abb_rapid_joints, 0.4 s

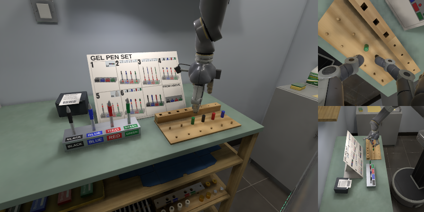R joints 18 45 -17 104 11 36 5, 528 -295 97, 2 -5 -100, 49 -87 5, 24, tips 0 -28 176, 30 124 157, 0 19 177, -30 124 157. Torso joints 867. Camera 169 194 389, 69 -56 -46, -62 -79 3
MoveAbsJ [17.9,45.3,-17.0,103.7,10.7,36.3,4.5], vmax, fine, tool0;
g_MoveTo 23.7;
Set_thumb [0.0,-28.2,176.0];
Set_index [30.3,124.4,157.2];
Set_middle [0.0,18.8,177.3];
Set_ring [-30.3,124.5,157.0];
Set_torso [867.2];

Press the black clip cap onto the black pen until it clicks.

MoveAbsJ [23.3,48.5,-15.4,101.7,11.8,34.3,0.8], vmax, fine, tool0;
g_MoveTo 20.8;
Set_thumb [0.0,-24.4,176.4];
Set_index [30.3,124.8,156.6];
Set_middle [0.0,21.6,178.2];
Set_ring [-30.3,124.2,157.0];
